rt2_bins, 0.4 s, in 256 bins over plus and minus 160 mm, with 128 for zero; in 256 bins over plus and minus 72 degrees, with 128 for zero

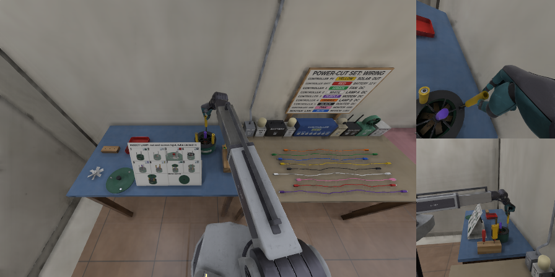R 727 404 252, 0 0 -100, 61 79 0, 0, tips 15 34 122, 16 63 122, 6 34 78, -8 30 71, -17 31 63. Base. Camera 29 192 893, 62 17 -77, 27 -96 0

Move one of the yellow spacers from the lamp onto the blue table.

0 160 137 149 128 128 128 255 128 128 128 128 128 128 128 128 128 128 128 128 128 128 128 128 128 128
